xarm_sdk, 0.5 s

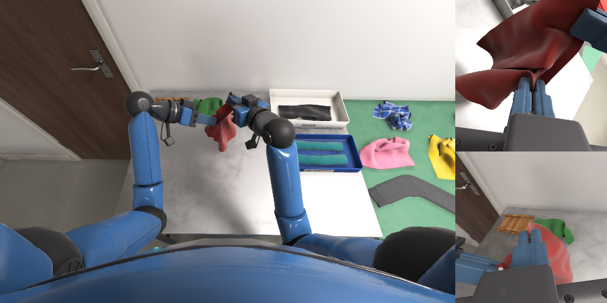R 555 -17 310, 81 47 -34, 46 -88 -13, 2. L 523 54 249, 21 -80 -56, -69 -53 50, 6. Base. Head 0 60. Camera 97 0 786, 50 0 -87, 0 -100 0
right.set_servo_cartesian([555.1, -17.0, 309.9, -159.0, -68.3, 7.8])
right.set_gripper_position(17)
left.set_servo_cartesian([523.0, 54.3, 248.6, 138.0, -41.5, -21.7])
left.set_gripper_position(57)
base.move(0.0, 0.0, 0.0)
head.move(-0.1, 60.2)

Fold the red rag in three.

right.set_servo_cartesian([553.8, -17.6, 315.5, -159.0, -68.2, 7.8])
right.set_gripper_position(0)
left.set_servo_cartesian([504.4, 94.7, 249.5, 137.6, -46.2, -19.9])
left.set_gripper_position(251)
